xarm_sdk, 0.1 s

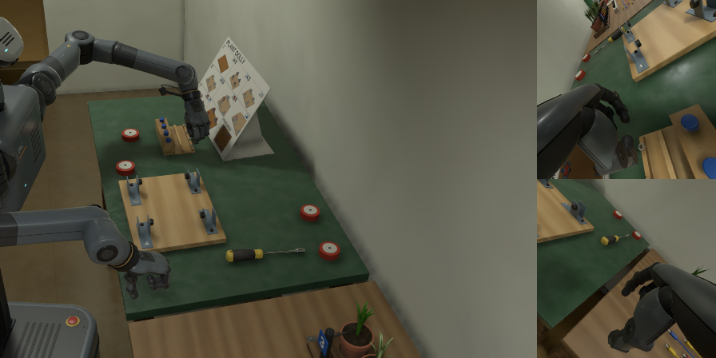R 492 -371 943, 1 0 -100, 87 49 0, 37, tips 17 9 123, 27 83 125, 6 44 75, -13 40 66. L 537 426 851, 1 0 -100, -51 86 0, 8, tips 17 -29 108, 25 -64 109, 6 -44 75, -13 -40 67. Base. Camera 644 -1416 2022, 7 81 -58, 100 -2 9
right.set_servo_cartesian([491.5, -370.6, 943.3, 179.8, 0.3, 119.6])
right.set_gripper_position(331)
right.move_thumb(17.1, 9.4, 123.4)
right.move_index(26.8, 83.0, 125.1)
right.move_middle(5.6, 43.7, 74.7)
right.move_ring(-13.1, 40.1, 66.3)
left.set_servo_cartesian([536.9, 426.2, 850.8, -179.8, 0.4, -149.6])
left.set_gripper_position(74)
left.move_thumb(17.5, -28.9, 107.8)
left.move_index(25.5, -63.6, 108.9)
left.move_middle(5.6, -43.9, 74.8)
left.move_ring(-13.1, -40.3, 66.9)
base.move(0.0, 0.0, 0.0)

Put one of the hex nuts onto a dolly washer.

right.set_servo_cartesian([491.3, -371.3, 943.1, 179.8, 0.3, 119.6])
right.set_gripper_position(334)
right.move_thumb(17.0, 9.6, 123.4)
right.move_index(26.5, 82.8, 125.0)
right.move_middle(5.6, 43.7, 74.8)
right.move_ring(-13.3, 40.5, 66.0)
left.set_servo_cartesian([536.7, 439.9, 847.7, -180.5, 0.8, -154.1])
left.set_gripper_position(76)
left.move_thumb(17.6, -29.1, 107.1)
left.move_index(25.4, -63.8, 109.0)
left.move_middle(5.6, -43.9, 75.6)
left.move_ring(-13.1, -40.3, 67.4)
